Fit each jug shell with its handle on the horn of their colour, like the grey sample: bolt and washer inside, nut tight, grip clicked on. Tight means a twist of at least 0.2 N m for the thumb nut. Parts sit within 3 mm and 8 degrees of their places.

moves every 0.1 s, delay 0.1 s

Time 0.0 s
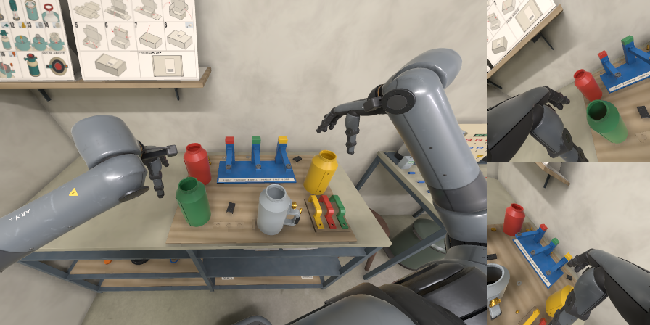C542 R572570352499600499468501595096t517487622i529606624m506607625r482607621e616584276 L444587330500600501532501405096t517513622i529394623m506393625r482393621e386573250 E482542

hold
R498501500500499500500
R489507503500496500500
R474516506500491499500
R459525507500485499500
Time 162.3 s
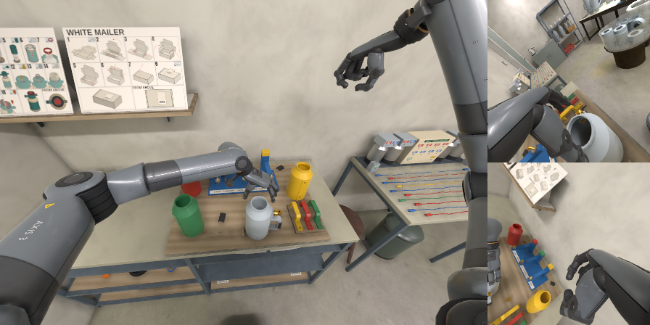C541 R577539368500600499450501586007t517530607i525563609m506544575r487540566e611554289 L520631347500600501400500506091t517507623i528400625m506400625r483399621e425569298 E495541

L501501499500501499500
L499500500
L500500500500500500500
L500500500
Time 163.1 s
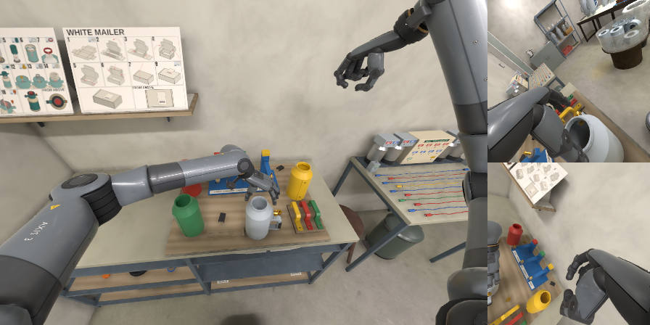C541 R577539368500600499450501586007t517530607i525563609m506544575r487540566e611554289 L520634347500600501400500507091t517507623i528400625m506400625r483399621e425571298 E495541

L499519499
L500517499
L500512500
L500507500
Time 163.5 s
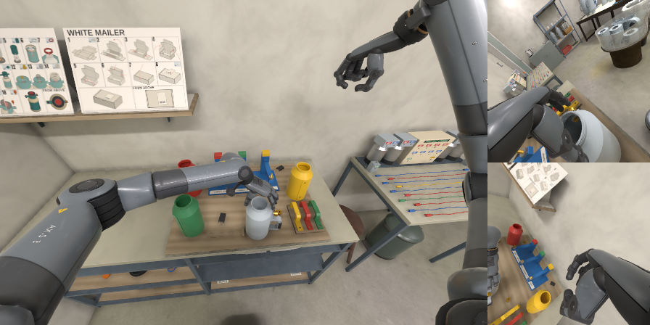C541 R577539368500600499450501586007t517530607i525563609m506544575r487540566e612554289 L520642346500600501400500507091t517507623i528400625m506400625r483399621e427574297 E495541

hold
hold
Lt500496500i500503500m500502500r500502500
Lt500494500i500505500m500504500r500504500
L500500500i500505500
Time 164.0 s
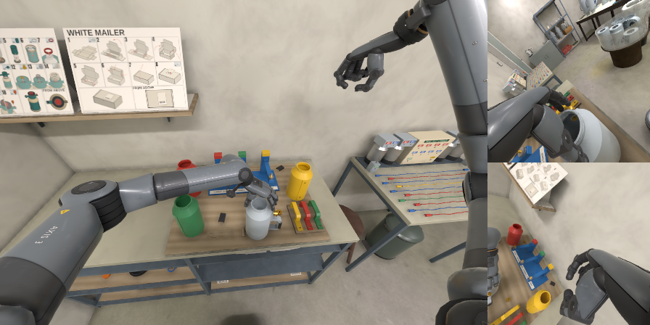C541 R577539368500600499450501586007t517530607i525563609m506544575r487540566e612554289 L520642346500600501400500507087t517505624i528402625m506401625r483400621e427574297 E495541

Lt500495500i500504500m500504500r500504500
Lt500495500i500505500m500504500r500504500
Lt500495500m500504500r500504500
Lt500495500i500505500m500504500r500504500
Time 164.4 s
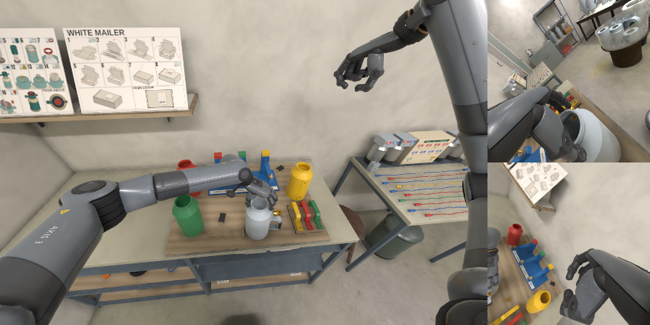C541 R577539368500600499450501586007t517530607i525563609m506544575r487540566e612554289 L520642346500600501400500507073t517497624i528409625m506407625r483406621e427574297 E495541

Lt500495500i500505500m500505500r500504500
Lt499495500i500505500m500505500r500504500
Lt499500500i500505500m500505500r500504500
Li500505500m500501500r500504500
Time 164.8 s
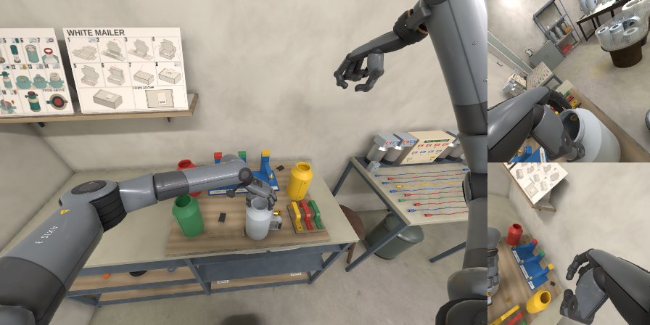C541 R577539368500600499450501586007t517530607i525563609m506544575r487540566e612554289 L520643346500600501400500507065t517494624i527414625m506411625r484411621e427574297 E495541

Li500505500r500504500
Li500499500r500505500
Lt501477499i499510499m500507499r501506500
Lt503455491i498522496m500513497
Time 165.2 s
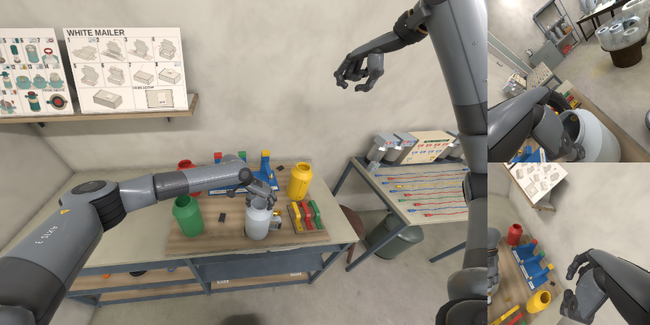C541 R577539368500600499450501586007t517530607i525563609m506544575r487540566e612554289 L520643346500600501400500507063t516494624i527417625m506412625r484417621e427574297 E495541

Lt506442481i497533492m500519496
Lt506445481r501509499
Lt507444480i497535491m500523496
hold
Lt508444479
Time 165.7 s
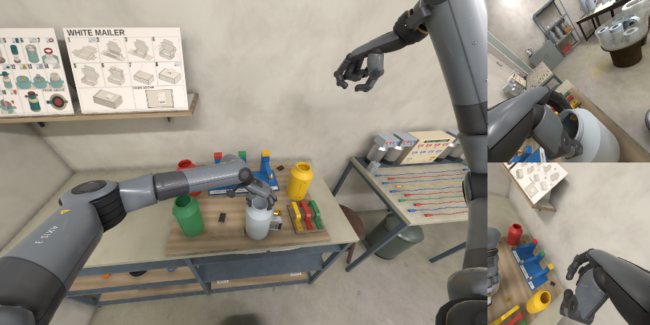C541 R577539368500600499450501586007t517530607i525563609m506544575r487540566e612554289 L520643346500600501400500507059t515491624i527418625m506412625r484419621e427574297 E495541

hold
L500499500
L500496500
L499491500
L495482500
L489475500500499500500
